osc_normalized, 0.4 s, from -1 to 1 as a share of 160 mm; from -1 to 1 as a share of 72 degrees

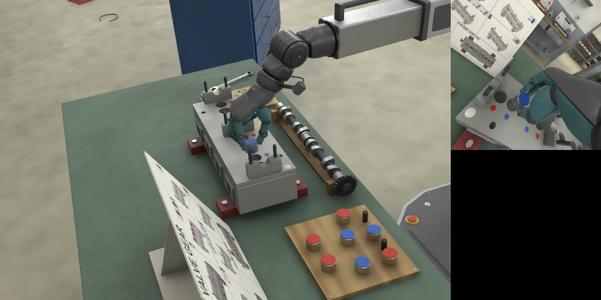R 847 121 135, 0 -1 -100, 100 -1 0, 24, tips 15 29 122, 24 68 123, 6 67 123, -8 29 64, -17 31 56. Base. Camera 1156 1193 850, -19 -82 -55, -95 29 -12

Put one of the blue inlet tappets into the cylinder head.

[-0.019, 0.014, -0.054, 0.000, 0.000, 0.000, 0.80, 0.000, 0.000, 0.000, 0.000, 0.000, 0.000, 0.000, 0.000, 0.000, 0.000, 0.000, 0.000, 0.000, 0.000, 0.000, 0.000, 0.000, 0.000]
